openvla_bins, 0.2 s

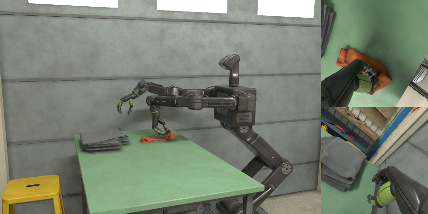R -242 34 2041, -16 98 10, -95 -13 -29, 40, tips 15 19 125, 21 74 126, 4 74 125, -13 75 122, -28 76 109. L 40 158 1925, 78 63 -4, 60 -76 -23, 0, tips 18 -46 122, 23 -60 126, 5 -54 125, -13 -50 122, -28 -52 109. Base. Camera 1329, 0 -99 -16

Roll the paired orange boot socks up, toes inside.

128 128 128 128 128 128 105 128 128 128 128 128 128 128 128 128 128 128 128 128 128 128 123 132 130 127 124 118 0 128 128 128 128 128 128 128 128 128 128 128 128 128 128 128 128 128 128
